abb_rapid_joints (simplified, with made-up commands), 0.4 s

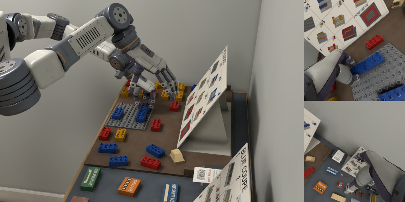R joints 104 26 -84 90 -111 86 -116, 620 -66 1224, 0 0 -100, 100 0 0, 96, tips 15 -12 123, 21 106 124, 4 106 125, -13 107 122, -28 104 102. L joints 10 75 -28 102 54 -42 29, 506 450 901, 1 0 -100, -100 0 -1, 15, tips 14 -25 124, 16 -65 125, 7 -45 63, -10 -43 56, -22 -42 51. Torso joints 768. Base. Camera 797 -1124 1742, -15 88 -45, 98 18 2
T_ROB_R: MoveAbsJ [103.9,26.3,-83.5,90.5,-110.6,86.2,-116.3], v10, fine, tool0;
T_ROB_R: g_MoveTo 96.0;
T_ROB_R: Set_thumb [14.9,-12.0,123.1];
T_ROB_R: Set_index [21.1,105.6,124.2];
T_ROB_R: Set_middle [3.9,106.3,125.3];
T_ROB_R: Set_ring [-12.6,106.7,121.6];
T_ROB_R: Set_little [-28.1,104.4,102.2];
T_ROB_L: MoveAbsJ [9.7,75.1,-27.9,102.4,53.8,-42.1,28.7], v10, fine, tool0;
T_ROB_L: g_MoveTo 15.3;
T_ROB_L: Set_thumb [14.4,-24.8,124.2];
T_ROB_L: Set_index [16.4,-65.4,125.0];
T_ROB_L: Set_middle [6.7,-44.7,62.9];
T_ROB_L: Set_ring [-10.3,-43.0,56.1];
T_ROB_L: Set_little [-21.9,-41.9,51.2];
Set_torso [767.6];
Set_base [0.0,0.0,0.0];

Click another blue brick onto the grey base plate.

T_ROB_R: MoveAbsJ [103.9,25.8,-83.6,89.7,-110.6,86.1,-116.6], v10, fine, tool0;
T_ROB_L: MoveAbsJ [8.9,74.0,-28.5,101.0,52.9,-40.6,28.4], v30, fine, tool0;
T_ROB_L: g_MoveTo 0.1;
T_ROB_L: Set_thumb [19.2,-61.5,110.2];
T_ROB_L: Set_index [20.9,-32.2,109.0];
T_ROB_L: Set_middle [6.7,-44.5,62.6];
T_ROB_L: Set_ring [-10.4,-43.3,56.0];
T_ROB_L: Set_little [-21.6,-41.9,51.2];
